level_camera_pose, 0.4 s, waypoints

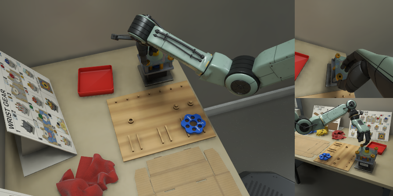R -18 802 871, 0 100 0, 23 0 97, 38, tips 19 28 149, 31 85 150, 9 85 149, -13 48 80. Base. Camera 1786, -1 77 63, 100 2 0
R495701468500600500523500597038t500500500i500500500m500500500r500500500 B500500500

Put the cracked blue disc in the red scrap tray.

R495695468500600500523500597038m500501500r500500499
